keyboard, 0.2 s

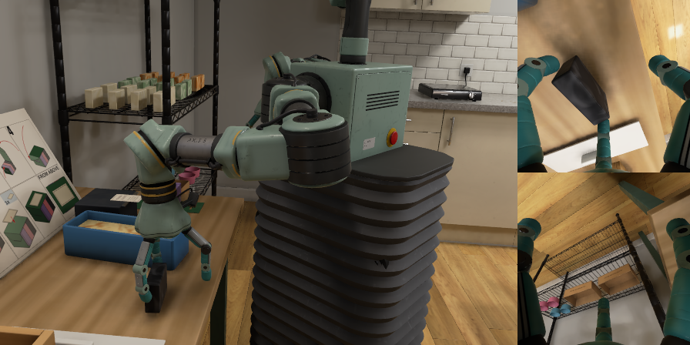R 32 337 1404, -10 99 1, -90 -9 -43, 142, tips 0 -82 147, 71 41 147, -71 41 147. L -140 426 747, 11 99 1, 99 -11 2, 109, tips 0 63 146, 54 -31 147, -54 -31 147. Base. Camera 1258, 1 29 96, 100 -4 0

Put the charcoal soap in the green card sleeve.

-
